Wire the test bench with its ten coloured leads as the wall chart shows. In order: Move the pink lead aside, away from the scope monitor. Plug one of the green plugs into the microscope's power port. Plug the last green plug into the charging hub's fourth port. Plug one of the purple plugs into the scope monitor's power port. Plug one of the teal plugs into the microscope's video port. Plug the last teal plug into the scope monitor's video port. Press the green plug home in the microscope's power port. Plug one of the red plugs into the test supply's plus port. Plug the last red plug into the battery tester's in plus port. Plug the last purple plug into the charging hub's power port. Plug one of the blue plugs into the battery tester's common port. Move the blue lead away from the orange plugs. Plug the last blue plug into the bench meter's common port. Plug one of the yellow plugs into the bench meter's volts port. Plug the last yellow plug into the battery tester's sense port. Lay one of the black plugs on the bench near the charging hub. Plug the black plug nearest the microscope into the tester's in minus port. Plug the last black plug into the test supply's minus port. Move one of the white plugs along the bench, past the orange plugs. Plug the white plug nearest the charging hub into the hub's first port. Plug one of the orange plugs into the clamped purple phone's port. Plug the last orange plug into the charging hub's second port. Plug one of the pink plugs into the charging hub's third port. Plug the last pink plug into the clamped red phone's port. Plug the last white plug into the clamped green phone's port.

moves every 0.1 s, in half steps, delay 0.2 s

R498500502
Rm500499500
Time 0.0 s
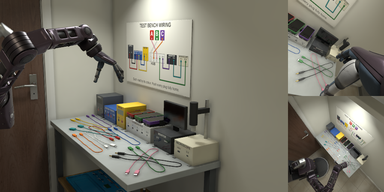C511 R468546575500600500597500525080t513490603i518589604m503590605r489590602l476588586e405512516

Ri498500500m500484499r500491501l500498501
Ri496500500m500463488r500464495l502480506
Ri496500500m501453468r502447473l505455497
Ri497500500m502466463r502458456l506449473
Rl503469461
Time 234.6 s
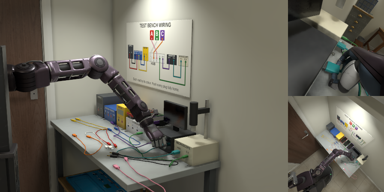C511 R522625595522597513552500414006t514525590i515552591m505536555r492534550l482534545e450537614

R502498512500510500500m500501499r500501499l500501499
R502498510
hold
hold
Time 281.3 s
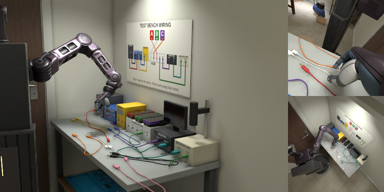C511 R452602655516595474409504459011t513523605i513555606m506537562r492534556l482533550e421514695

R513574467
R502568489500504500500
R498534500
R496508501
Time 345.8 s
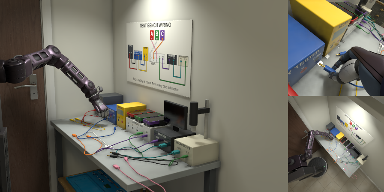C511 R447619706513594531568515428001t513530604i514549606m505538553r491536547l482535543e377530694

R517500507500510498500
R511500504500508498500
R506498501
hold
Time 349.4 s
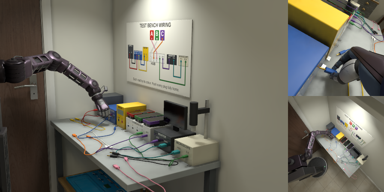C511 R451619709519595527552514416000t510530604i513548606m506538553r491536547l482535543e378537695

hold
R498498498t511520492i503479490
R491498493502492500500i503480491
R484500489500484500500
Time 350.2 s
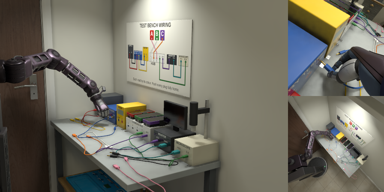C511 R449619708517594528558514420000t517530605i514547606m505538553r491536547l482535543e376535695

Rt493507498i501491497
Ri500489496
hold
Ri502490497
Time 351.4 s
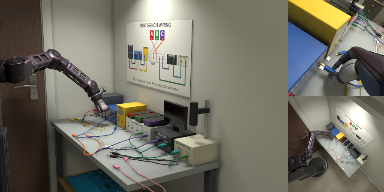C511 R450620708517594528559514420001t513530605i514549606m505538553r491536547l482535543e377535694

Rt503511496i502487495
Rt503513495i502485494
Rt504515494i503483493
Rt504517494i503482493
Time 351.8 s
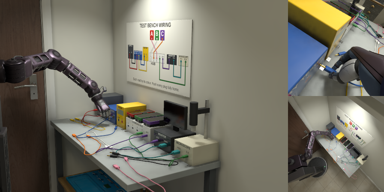C511 R451620708517594528559513420001t513530605i514549606m505538553r491536547l482535543e378535694

R500498502500502500500t504521491i503479490
R499498504500508500500t503515495i500484493
R501498504500510500500t504510497i502490496
R501500506502510500500t505511496i502489496
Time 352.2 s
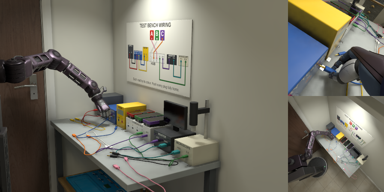C511 R451620708517594529559513420000t513530604i515548606m505538553r491536547l482535543e378535694

R501500506502508500500t505513495i502486495
Rt506515495i503483494
R503498504500502500500t506517494i503481493
Rt506518493i503479491
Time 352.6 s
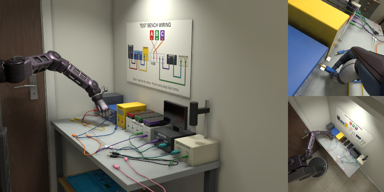C511 R451620709519594527553514417001t512530604i513549606m506538553r491536547l482535543e378537695

R500498500t506520491i500477488
Rt507514495i497482492
Rt508509498i499489496
R495498497500496500500t508510497i500491497
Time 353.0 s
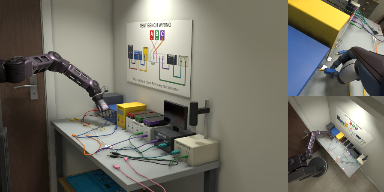C511 R452620709519594527552514416000t511531604i518547606m505538553r491536547l482535543e378538695

R490498491500488500500t508513496
R488498490500484500500t508515495i501489496
Rt506516494i502487495
Rt501513496i502488496
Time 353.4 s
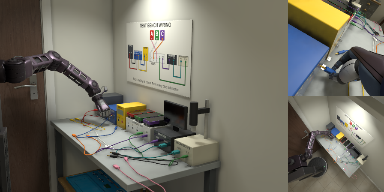C511 R451620709518594528555514418001t513529605i514547606m505538553r491536547l482535543e377536695

Rt498509497i502491497
hold
Rt497508497
Ri501490496
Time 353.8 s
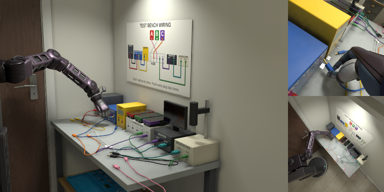C511 R450620708517594529559514420000t518530604i513548606m505538553r491536547l482535543e377535695

hold
hold
hold
R500500502502494500500
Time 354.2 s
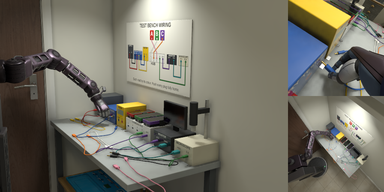C511 R450620708517594529559514420001t515529604i514548606m506538553r491536547l482535543e377535695

R501500504502486502500
R499500506502484502500
R499500504500488502500
hold
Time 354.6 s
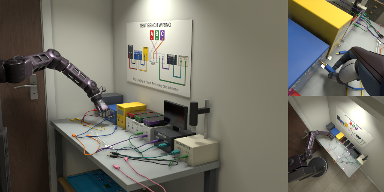C511 R450620709516594530561514422001t514529604i513548606m506538553r491536547l482535543e377534694

R500498500500498500500
hold
hold
R495498497
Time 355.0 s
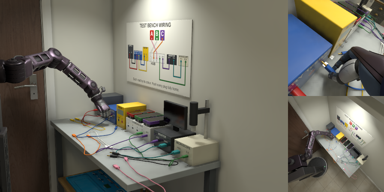C511 R450620710513594531566515427001t514529604i513548606m506538553r491536547l482535543e378533694

R493500495
R491500493
R490498491
R493498493
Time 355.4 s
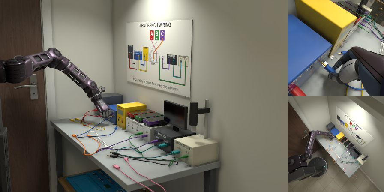C511 R449620710513594531566515427001t514529604i513548606m506538553r491536547l482535543e378533694

R495498497
hold
hold
hold
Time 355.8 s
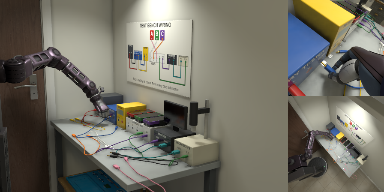C511 R448620709513594531566515427001t514529604i513548606m506538553r491536547l482535543e377532694

hold
R506494497500502502500
R512490498498506502500
R514490498498508502500
R508492501498506502500
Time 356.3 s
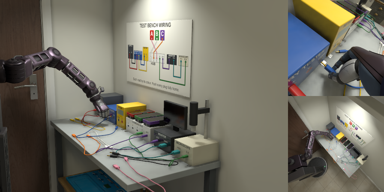C511 R449620709512594531566515426001t514529604i513548606m506538553r491536547l482535543e378532694

R504496499
hold
hold
hold
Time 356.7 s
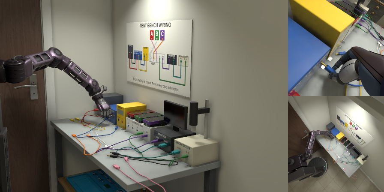C511 R451619709512595529563515424001t513529604i513548606m506538553r491536547l482535543e380533694

R500498502500504500500t502511497i502490497
R501498504500510500500
R501498504500512500500t502512496i502488496
R501498504500510500500t503514496i502486495
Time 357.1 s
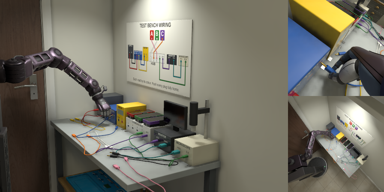C511 R451619709512595529562515423001t513529604i513548606m506538553r491536547l482535543e380533694

Rt503516495i502484494
Rt505518493i503482492
Rt505520492i504480491
Rt505521491i504478490
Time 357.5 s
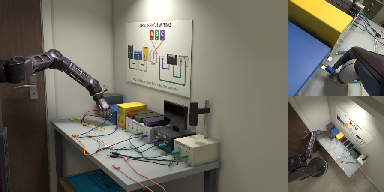C511 R451619710514595528557515419000t511530604i513548606m506538553r491536547l482535543e380535694

Rt506521491
R502500500
R504500501
R506498501
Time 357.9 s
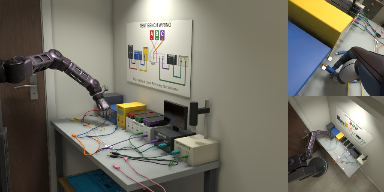C511 R451619710514595528557515419000t511531604i514548606m505538553r491536547l482535543e380535694

R506498501
R506498501
R505498503
R505498503
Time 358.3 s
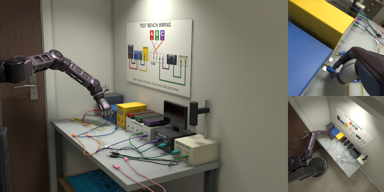C511 R452619710514595528557515419000t511531604i514548606m505538553r491536547l482535543e381536693

R507498503t508521491
R507498503
R507498503
hold
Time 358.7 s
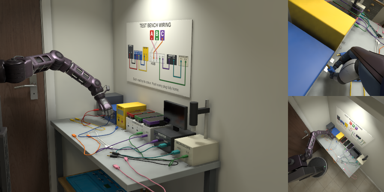C511 R454619711514595528557515419000t510531604i514548606m505538553r491536547l482535543e382537693

R502498500t510521491i503479490
hold
hold
hold
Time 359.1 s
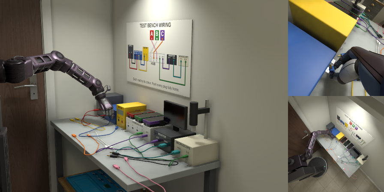C511 R454619711514595528557515419000t511530604i514548606m505538553r491536547l482535543e382537693

Ri504481491
R497498496t502519492i503483493
Rt498506498i501494498
Rt496498501i500501500
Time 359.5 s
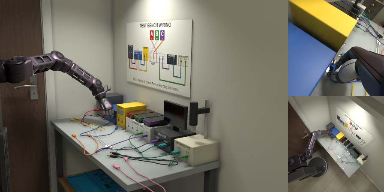C511 R455619711514595528557515419000t518530604i513547606m506538553r491536547l482535543e383537693

Rt496495500i499502499
Rt497494500i499504499
Rt497494499i499506499m500498503r500498502l500499501
Rt497497500i499504500m500499503r500499502l500498504
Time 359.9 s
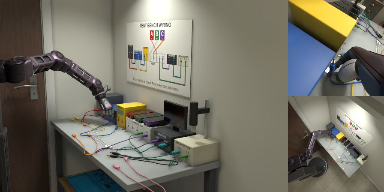C511 R455619711514595528557515419002t518529605i514549606m506538553r491536547l482535543e382537693

Rt498500500m500499506r500499505l500499503
Rt498501500m500500504
R491500495500502500500l501500501
R484500490502504498500m500500502r500500502l500500501
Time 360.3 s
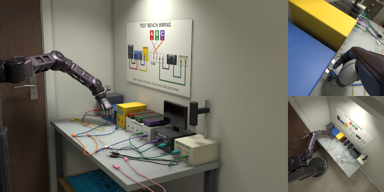C511 R455619711514595528557515419010t514523604i513555605m506536556r492535550l482533546e382537693

R482500489501506496500l500500501
R480500489501508496500m500500502r500500502l500500501
R482502489501508496500m500500502l500500501
R482502489l500500501
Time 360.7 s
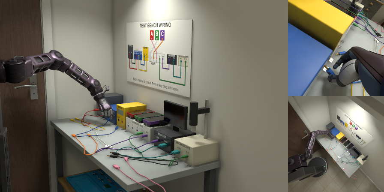C511 R452619710516595528555515418009t513524604i513555605m506536560r492535553l482533547e380536694

R488500492500504498500r500499501l500500501
Rl501500501
hold
Rt500504500i501495500l501500501
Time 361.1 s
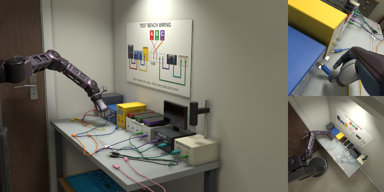C511 R450619708519594528552514416009t513524604i513555605m506536562r492535555l481533548e376536695

hold
R498498498t500504500i500495500
Rt500504500i500495500
Ri500495500
